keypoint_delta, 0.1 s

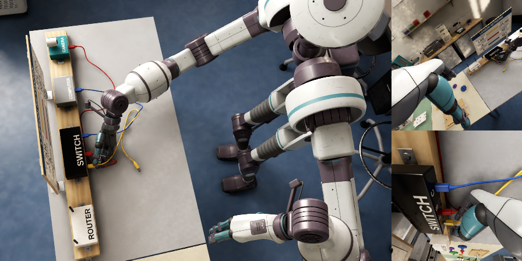R -180 1659 500, -28 6 -96, 20 98 0, 8, tips 21 38 153, 24 78 154, 8 55 96. L 269 1184 177, 0 100 0, 99 0 13, 119, tips 21 14 152, 30 -130 154, 6 -130 154. Base. Camera 1711, 12 92 36, 99 -12 0

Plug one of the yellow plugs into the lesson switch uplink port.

R501503499499493500501502500t500501500i499505500m501500497 L500500500 B500500500
